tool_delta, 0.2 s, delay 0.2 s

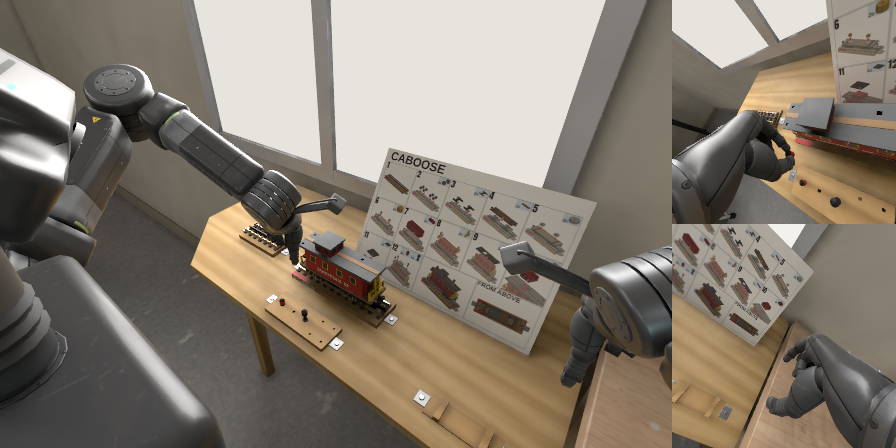R 286 389 266, 0 100 0, 64 0 77, 41, tips 15 8 124, 15 85 125, 7 43 74, -10 40 66, -22 39 60. L -102 463 565, 0 100 0, 9 0 -100, 1, tips 15 -34 124, 16 -57 126, 6 -44 67, -10 -41 60, -21 -40 54. Base. Camera 586, -2 56 82, 100 3 0

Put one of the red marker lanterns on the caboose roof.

R500500500500500500501t499500500i500500500m500500500r500500499l500500499 L515444470501500500499t501493498i501507498m500500500r500500500l500500500 B500500500
